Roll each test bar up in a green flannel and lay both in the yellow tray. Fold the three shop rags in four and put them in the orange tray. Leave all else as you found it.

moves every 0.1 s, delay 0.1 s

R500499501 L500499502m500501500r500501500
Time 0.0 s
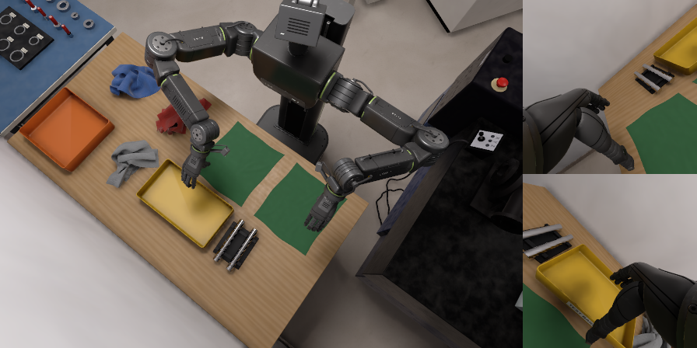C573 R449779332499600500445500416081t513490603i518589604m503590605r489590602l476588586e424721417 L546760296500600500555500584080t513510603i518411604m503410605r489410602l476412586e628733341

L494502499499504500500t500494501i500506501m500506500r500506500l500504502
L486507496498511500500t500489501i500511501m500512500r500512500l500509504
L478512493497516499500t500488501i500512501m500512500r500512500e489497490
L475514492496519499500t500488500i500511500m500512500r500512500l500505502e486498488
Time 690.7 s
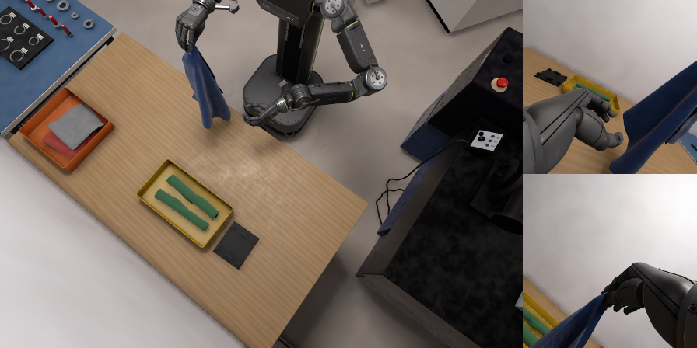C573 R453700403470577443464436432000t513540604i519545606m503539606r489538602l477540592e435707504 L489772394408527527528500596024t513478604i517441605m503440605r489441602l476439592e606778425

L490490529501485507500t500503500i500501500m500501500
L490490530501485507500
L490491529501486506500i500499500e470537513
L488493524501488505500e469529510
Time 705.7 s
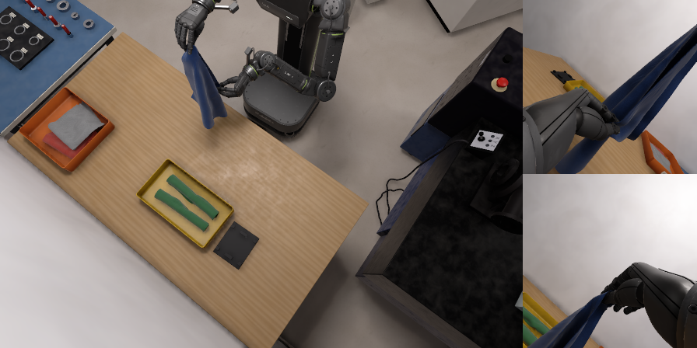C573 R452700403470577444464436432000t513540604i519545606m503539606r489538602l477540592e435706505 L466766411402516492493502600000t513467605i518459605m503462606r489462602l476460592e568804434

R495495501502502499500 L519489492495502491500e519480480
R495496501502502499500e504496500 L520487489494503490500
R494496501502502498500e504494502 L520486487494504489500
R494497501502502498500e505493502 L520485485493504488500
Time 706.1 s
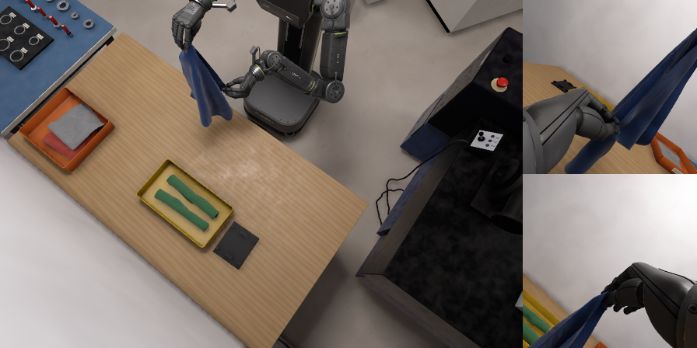C573 R450698403470579447461439431000t513540604i519545606m503539606r489538602l477540592e437705505 L472763407404527494496509600000t513467605i518459605m503462606r489462602l476460592e575796427

R493497502502502498500e505493502 L520483483492504487500
R493498502503502498500 L519482480492504487500
R493499501503502498500 L519481477492504486500
R494501501503502498500 L518480475491504486500
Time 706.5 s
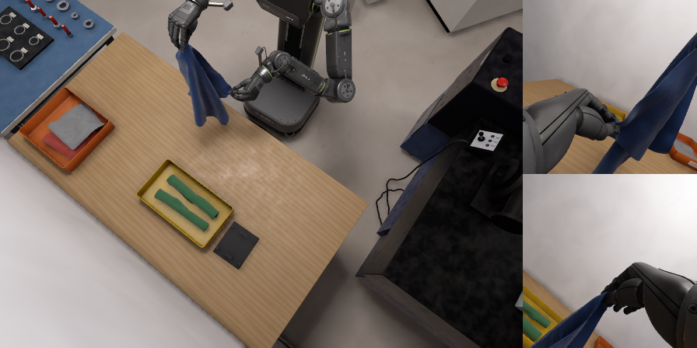C573 R448698403471581449458441431000t513540604i519545606m503540606r489538602l477540592e438703505 L478758401408540495502517598000t513467605i518459605m503462606r489462602l476460592e581788422

R494503500503503498500e504497498 L518479474491504485500
R494505500503503498500e505495499 L516479472491505485500
R495506500503503498500e505495499 L515479471491505484500
R495508500503503498500e504499498 L514479469490505484500
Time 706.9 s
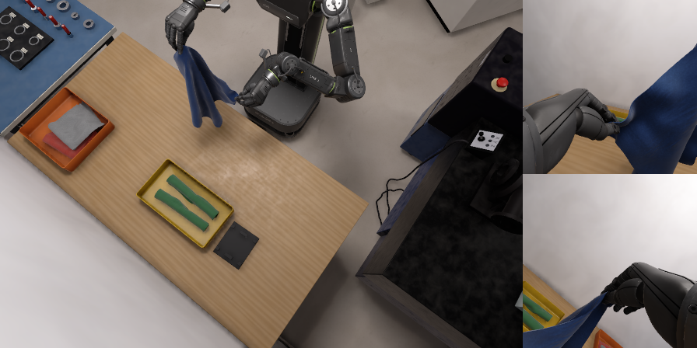C573 R446699402471584453455445430000t513540604i519546607m503540606r489538602l477540592e439702505 L484752391417555495512526596000t513467605i518459605m503462606r489462602l476460592e587777417

R495509500503503498500 L512479468490504484500
R496512499503503498500 L510480468490504484500
R497514499504502498500e503500496 L509480468490504484500
R498516498504502498500e505498497 L508480467491505485500
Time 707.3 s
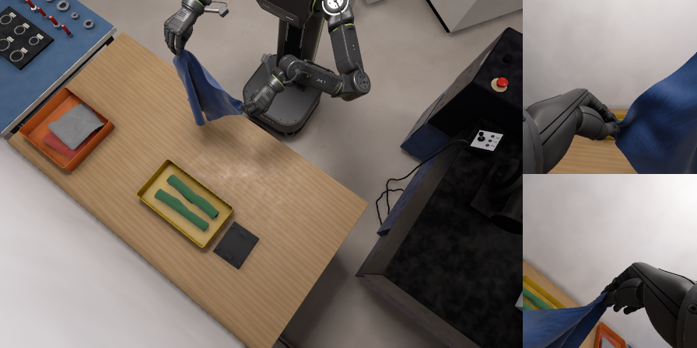C573 R444704402472586458451450429000t513540604i519546607m503540606r489538602l477540592e440702504 L489745378430571492524534591000t513466605i518459605m503462605r489462602l476460592e588764414

R499517498503503498500e505499496 L507481468491505485500
R499518498503503497500e503503494 L508482472490505485500
R499520497503503497500e501506492 L508483476490504485500
R500521497503503497500e501506492 L508485479490504485500
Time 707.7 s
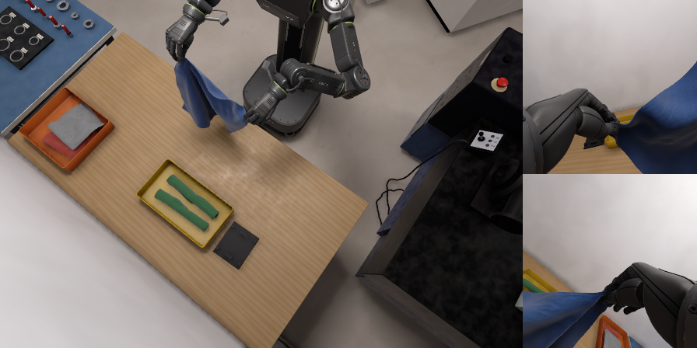C573 R444711400473589463447454429000t513540604i519546607m503540606r489538602l477540592e441702503 L493739367444582487537538585000t512466605i519459605m503462606r489462602l476460592e585756412

R501522497503502498500e504503493 L508485480491504485500
R502522497503502498500e506500494 L508486482491504486500
R503521496503502498500e506501493 L507486484492503487500
R503520496503502498500 L506487485492503488500
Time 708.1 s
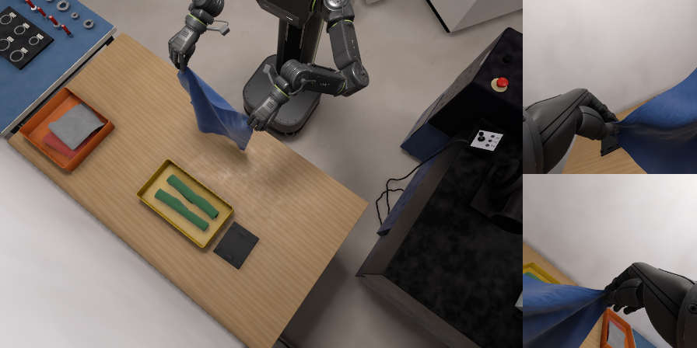C573 R444719398474591466444458429000t513540604i519546607m503540606r489538602l477540592e442702501 L496735360458589481547539579000t512465604i519458605m503462606r489462602l476460592e581750411

R503520496503502498500 L505488486492503488500
R503520496502502499500 L503489488493503489500e491482500
R503519496502502499500 L502490489493503490500e493479500
R503516497502502499500 L502490491494502491500
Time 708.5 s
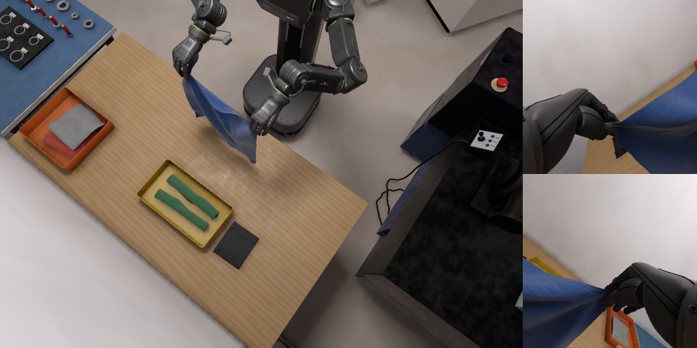C573 R445725397475592469442460429000t513540604i519546607m503540606r489538602l477540592e443704499 L497732355468592476555539574000t512465604i519458605m503462606r489462602l476460592e579746411

R503513498 L503491492495502492500
R502509499501501499500 L502494496
L500496499498501497500
hold
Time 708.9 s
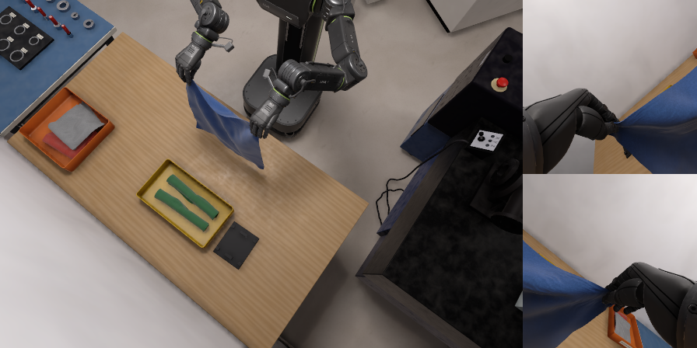C573 R446730395476593472440463429000t513540604i519546607m503540606r489538602l477540592e444706496 L498730352476593472560537571000t512464604i519458605m503462606r489462602l476460592e577740411

hold
hold
hold
hold
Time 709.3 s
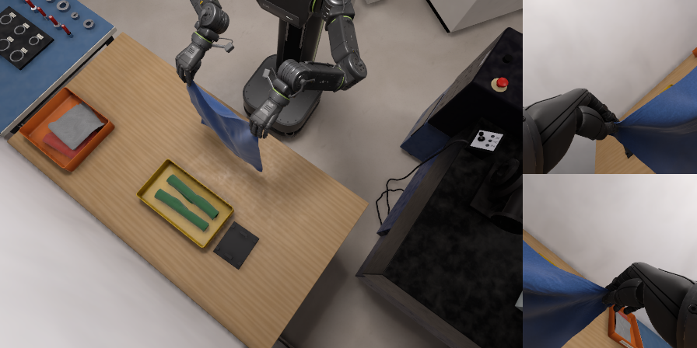C573 R446730395476593472440463429000t513540604i519546607m503540606r489538602l477540592e444706496 L498729352476593471560537571000t512464604i519458605m503462606r489462602l476460592e577740411

L499499502
hold
hold
hold
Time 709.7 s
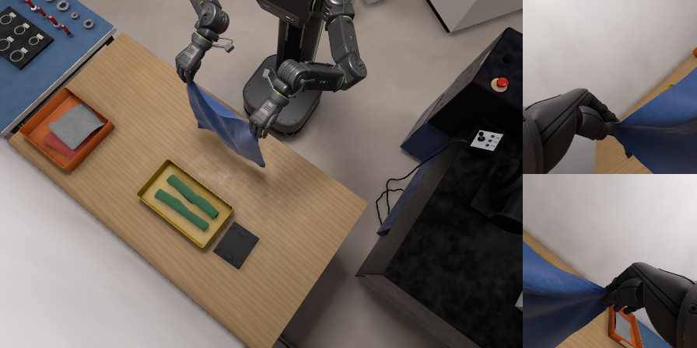C573 R446730395476593472440463429000t513540604i519546607m503540606r489538602l477540592e444706496 L498729352476593471560537571000t512464604i519458605m503462606r489462602l476460592e577740411

hold
hold
hold
hold
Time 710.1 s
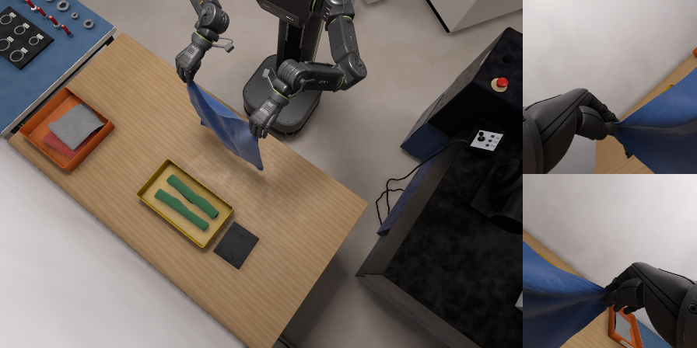C573 R446730395476593472440463429000t513540604i519546607m503540606r489538602l477540592e444706496 L498729352476593471560537571000t512464604i519458605m503462606r489462602l476460592e577740411

hold
hold
hold
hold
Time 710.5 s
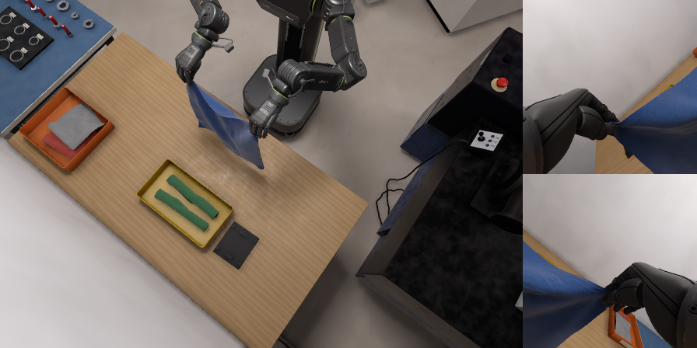C573 R446730395476593472440463429000t513540604i519546607m503540606r489538602l477540592e444706496 L498729352476593471560537571000t512464604i519458605m503462606r489462602l476460592e577740411

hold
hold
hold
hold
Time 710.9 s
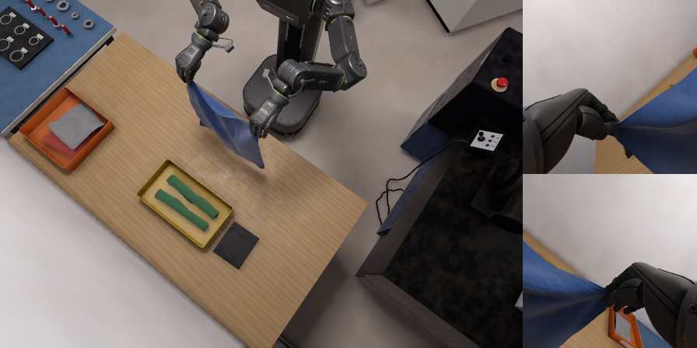C573 R446730395476593472440463429000t513540604i519546607m503540606r489538602l477540592e444706496 L498729352476593471560537571000t512464604i519458605m503462606r489462602l476460592e577740411

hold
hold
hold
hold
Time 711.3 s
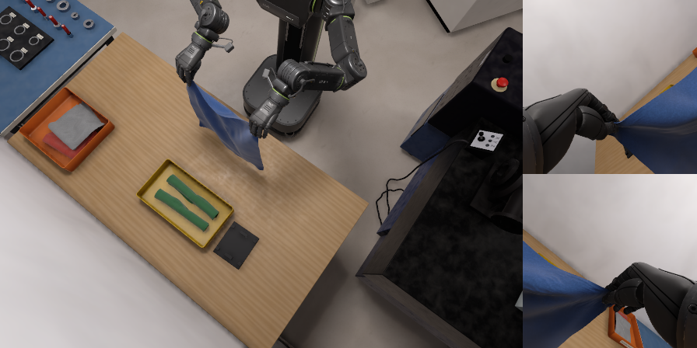C573 R446730395476593472440463429000t513540604i519546607m503540606r489538602l477540592e444706496 L498729352476593471560537571000t512464604i519458605m503462606r489462602l476460592e577740411

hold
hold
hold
R500502503 L501501502
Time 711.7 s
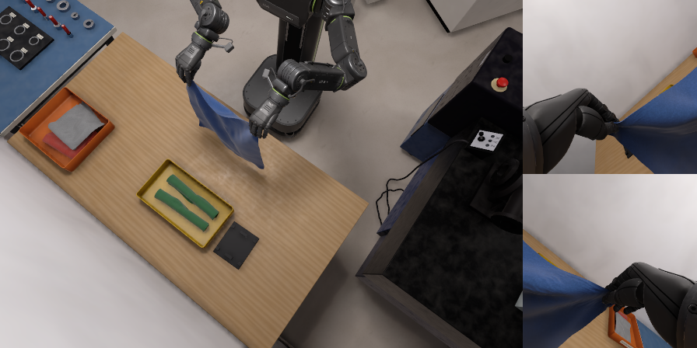C573 R446730395476593472440463429000t513540604i519546607m503540606r489538602l477540592e444706496 L498729352476593471560537571000t512464604i519458605m503462606r489462602l476460592e577740411

R499504504 L503504502
R499506505 L504505501
R499506505 L503506501
R499506506 L503505501
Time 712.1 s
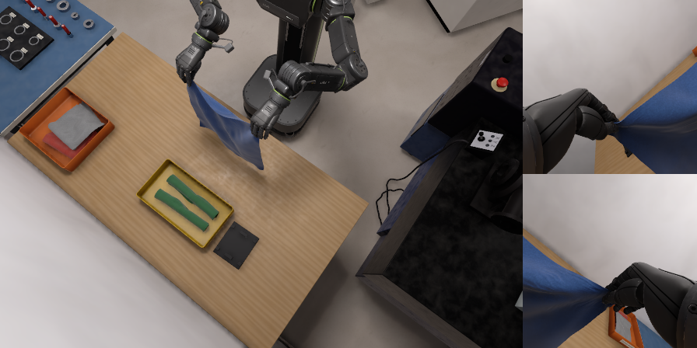C573 R446732396475593472440462429000t513540604i519546607m503540606r489538602l477540592e443706497 L499731352476593471560537571000t512464604i519458605m503462606r489462602l476460592e578741411

R498506506 L504506502
R501509508 L506509505
R505512510501500499500e500496505 L507512509501500500500
R508514512e503492506 L508514512501500499500
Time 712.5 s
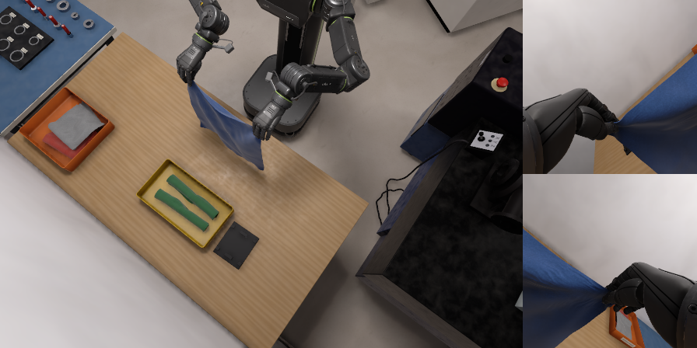C573 R447735398476593472440463429000t513540604i519546607m503540606r489538602l477540592e441706498 L501735353476593472560537571000t512464604i519458605m503462606r489462602l476460592e581744411

R510514513501500499500e502492506 L510514513
R511514516501500499500e500494505 L511513515501500499500
R513513518501500498500e501492506 L513512517501500499500
R514512519502500498500e504489508 L514513519502500499500
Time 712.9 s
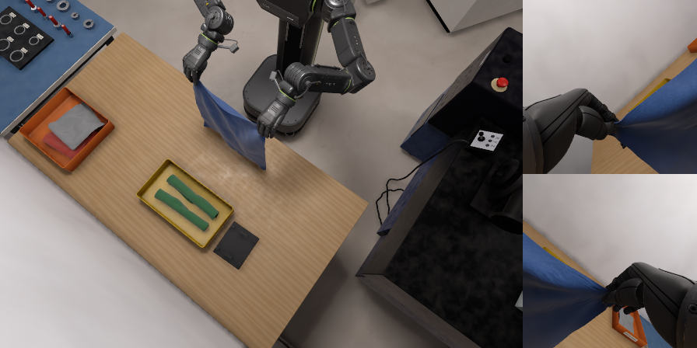C573 R451740403477593472440464429000t513540604i519546607m503540606r489538602l477540592e442703501 L505740357477593472560536571000t512464604i519458605m503462606r489462602l476460592e587747412

R515512520e504490507 L515512520502500499500e523502505
R516512521502500499500 L516512521502500498500e526499507
R517513522502500498500 L517512522502500498500e524497507
R517513522503500498500e504493505 L517513522503500498500
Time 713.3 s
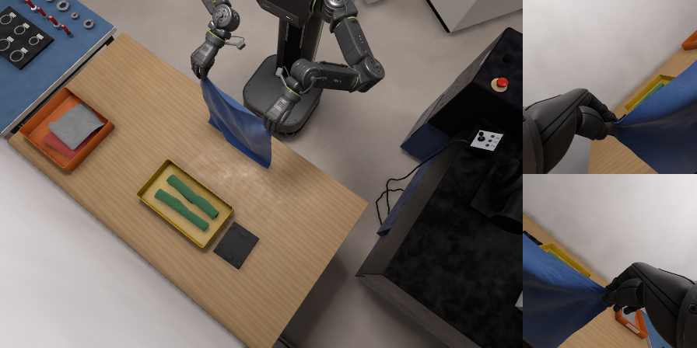C573 R456745410478594474440466428000t512540604i519546607m503540606r489538602l477540592e442700504 L511744364478594474561534572000t512464604i519458605m503462606r489462602l476460592e596747414

R517514522503500498500e508489506 L517514522503501498500
R519515523503501498500e509489505 L519515523503501498500
R520515524503501498500e507491504 L520516524502500498500
R520516526503500498500e510489505 L520516525502500497500
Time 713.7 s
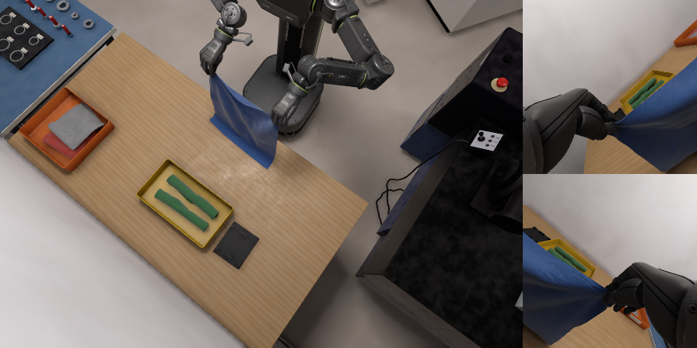C573 R463750417480595477438470427000t512540604i519546607m503540606r489538602l477540592e445696507 L517750372480595477561531573000t512464604i519458605m503462606r489462602l476460592e605749418

R518516525502500498500e512488506 L519516524503500497500
R513511518 L513510518
L507505510
hold
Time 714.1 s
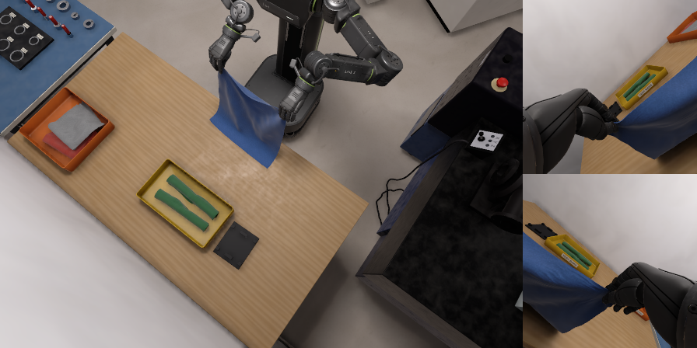C573 R468754423482596478438472427000t512540604i519546607m503540606r489538602l477540592e448693509 L522754378482596479562528573000t512464604i519458605m503462606r489462602l476460592e611749421

hold
hold
R500500502
hold
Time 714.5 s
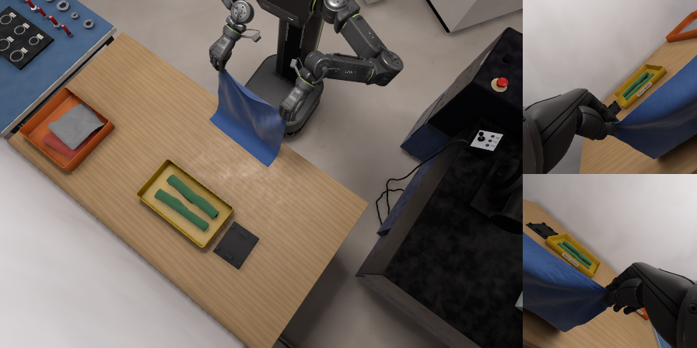C573 R468754423482596479438472427000t513541604i519546607m503540606r489538602l477540592e448693508 L522754378482596479562527573000t512464604i519458605m503462606r489462602l476460592e611749421

hold
hold
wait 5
R500500503 L500500503
R505508508501500499500 L505508508
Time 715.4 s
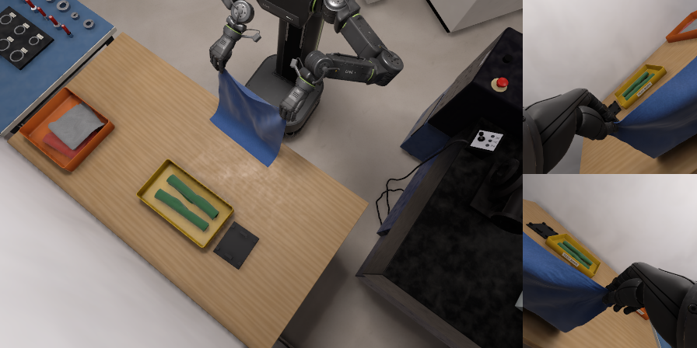C573 R468755423482596479438472427000t513541604i519546607m503540606r489538602l477540592e448693508 L522754378482596479562527573000t512464604i519458605m503462606r489462602l476460592e611749421

R511516513502500499500 L511516513501500499500
R516522517502500498500 L516522518502500498500
R517524519502500498500 L517524519
R515526519502500498500 L515525518502500498500
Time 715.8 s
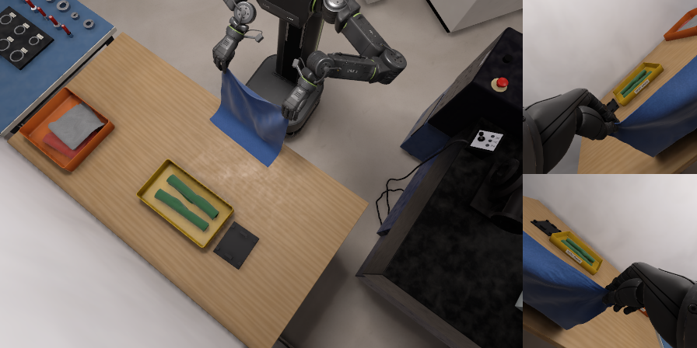C573 R471759427483597480438474426000t513541604i519546607m503540606r489538602l477540592e448693507 L525759381483597480562526574000t512464604i519458605m503462606r489462602l476460592e616750424

R513527518503500498500e505503490 L513527517503500498500
R512528516503500498500 L512528517503500498500
R511528515503500498500 L511527515503500498500
R507525509 L507525509
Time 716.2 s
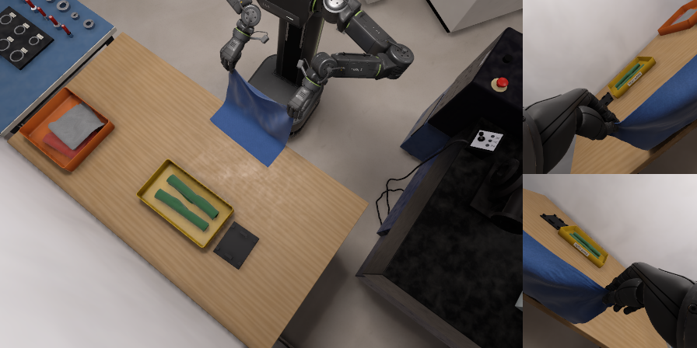C573 R477770433485597483437478425000t513541604i519546607m503540606r489538602l477540592e450695503 L531770388485597483563523575000t512464604i519458605m503462606r489462602l476460592e624750430

R502523503 L501523503
R497522498 L497521499
R494521496 L495520496
R491519492501500499500e498512490 L491519492500500499500
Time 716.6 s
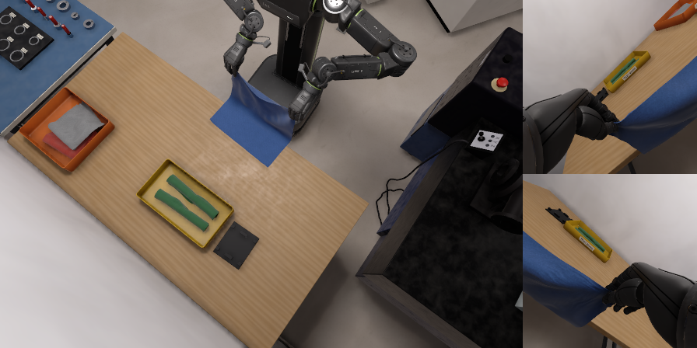C573 R478777434486598484437479425000t513541604i519546607m503540606r489538602l477540592e450698500 L532777388486598484563521575000t512464604i519458605m503462606r489462602l476460592e625751431

R488517487e496512491 L487517487501500498500
R485516484502500498500 L485516483502500498500
R483516482e487520491 L483516482502500498500
R482515482501500498500e483525491 L483515482
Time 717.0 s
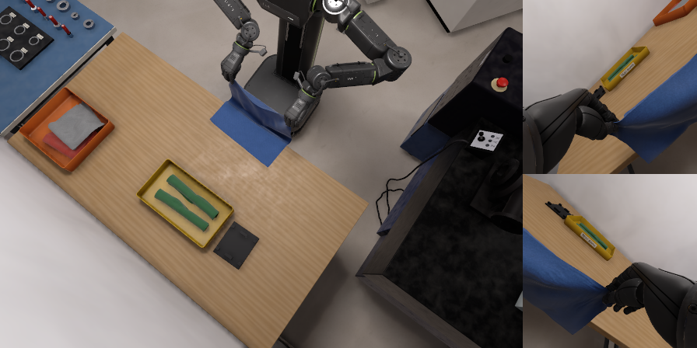C573 R473785429488598486437482425000t512541604i519546607m503540606r489538602l477540592e447704496 L528784383488598486563518575000t512464604i519458605m503462606r489462602l476460592e619755427

R482515482e484526491 L483515482501500499500
R482515482501500499500e484527492 L483514482
R483515482501500499500e484530492 L483515482501500499500
R484517482501500499500e483533493 L483516482
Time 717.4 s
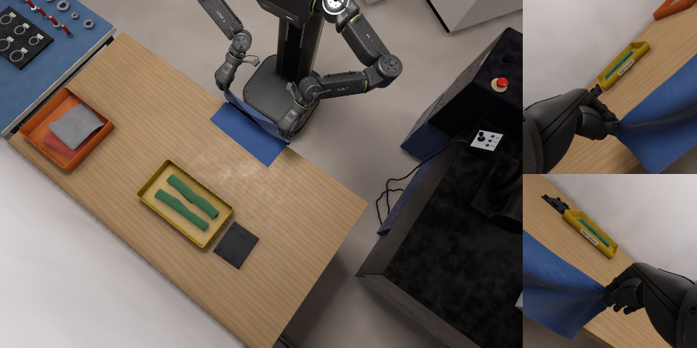C573 R468790423489599488436484424000t512541604i519546607m503540606r489538602l477540592e443710494 L522789377489599488564516575000t512464604i519458605m503462606r489462602l476460592e614758423

R483519483501500498500e485534493 L483518483501500498500
R483520483501500498500e489531493 L484519483501500498500
R484519485501500498500e491528494 L485519484501500498500
R489513490501500499500e495520495 L490513490t506465477
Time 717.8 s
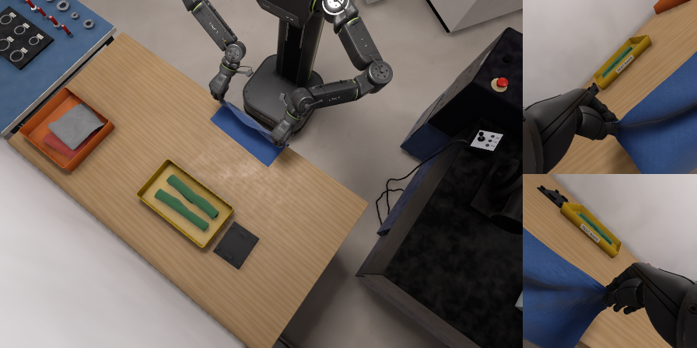C573 R462797415491599490436487424000t513541604i519546607m503540606r489538602l477540592e437723491 L516797370492599490564513576000t512464604i519458605m503462606r489462602l476460592e604762419

Re497512497
R499501500 L499501500
hold
hold
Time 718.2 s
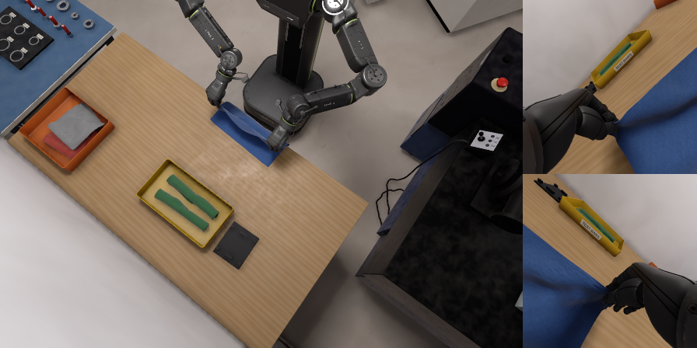C573 R460800413492599491436488424000t513541604i519546607m503540606r489538602l477540592e436726490 L514799368492599491564512576000t512464604i519458605m503462606r489462602l476460592e603763418

hold
hold
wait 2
R498505499 L497504498
R496511496e498516496 L495510495501500500500
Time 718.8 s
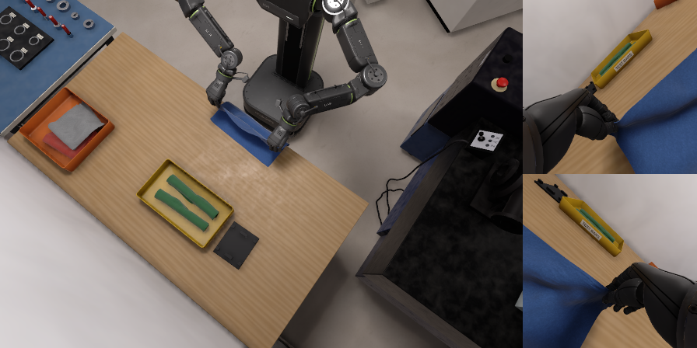C573 R460800413492599491436488424000t513541604i519546607m503540606r489538602l477540592e436727490 L514800367492599490564512576000t512464604i519458605m503462606r489462602l476460592e602763418

R494516494501500499500e496523496 L493515493501500499500
R493517494e496522496 L492516493e488504496
R493516494 L492516493
R494516495i496473486 L493516493500500499500
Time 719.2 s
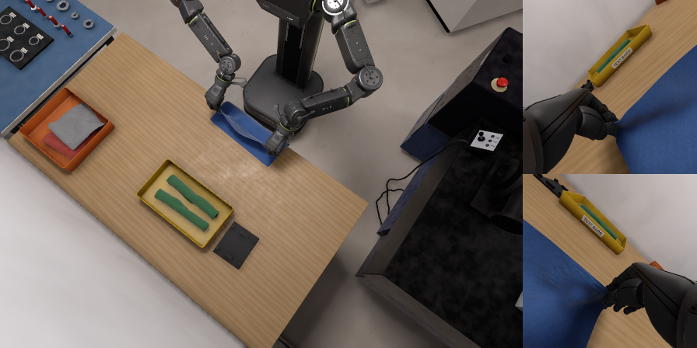C573 R458806410493599492436489424000t513541604i519546607m503540606r489538602l477540592e435733489 L511806364493599492564511576000t512464604i519458605m503462606r489462602l476460592e599765417

R495515495500500500500 L494515494
R495515496500500499500e499518497 L495515495
R495514496501500499500e498520498 L495514496500500500500
R495514497e498519499 L496514497501500500500
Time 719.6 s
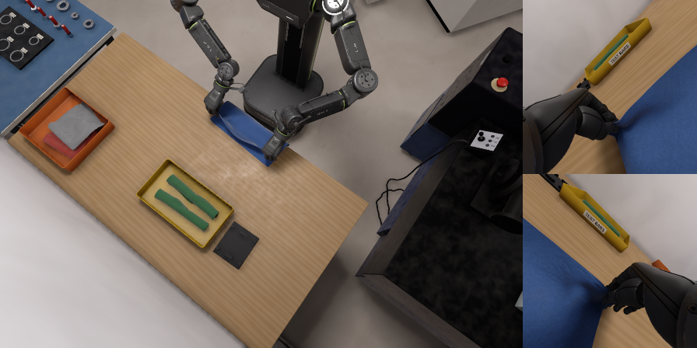C573 R456812408494600493436490424000t513541604i519546607m503540606r489538602l477540592e435739488 L510811362494599492564510576000t512464604i519458605m503462606r489462602l476460592e595767416

R495514497e500516498 L495513497501500499500
R496513497500500499500e501515497 L496512497
R497509498e502509497 L497508498
Re501504499 L499504500
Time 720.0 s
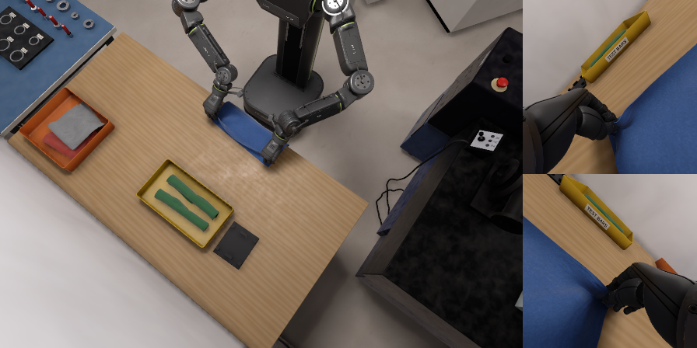C573 R455816407494600493436491424000t513541604i519546607m503540606r489538602l477540592e435743488 L508815361494600493564509576000t512464604i519458605m503462606r489462602l476460592e593768416

hold
hold
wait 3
R499499500t505533479i496477488m502490493r500502500l500502500 L499500501t505468480i496520489m501508494r500498500l500499500
R498499499499500501500t502514492i498490495m501502498r499509501l498509501 L498500500499500501500t503485492i499504497m500497498r499490501l499493501
